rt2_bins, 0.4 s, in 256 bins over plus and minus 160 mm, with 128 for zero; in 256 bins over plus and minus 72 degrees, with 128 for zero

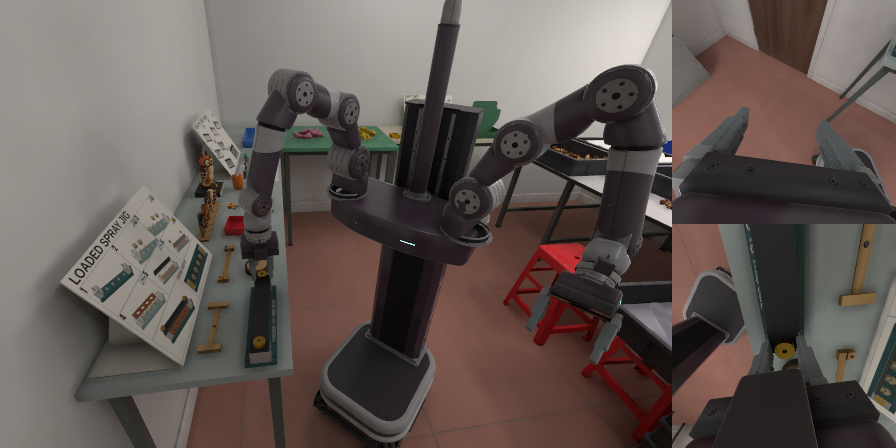R 383 -244 70, 0 0 -100, 78 -63 0, 35. L 261 434 182, 73 -13 -67, -29 -95 -13, 94. Base. Camera 844 311 650, -71 -48 -51, -58 81 4

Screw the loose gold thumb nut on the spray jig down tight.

0 128 128 128 128 128 212 160 128 128 128 128 128 128 0 128 128 128
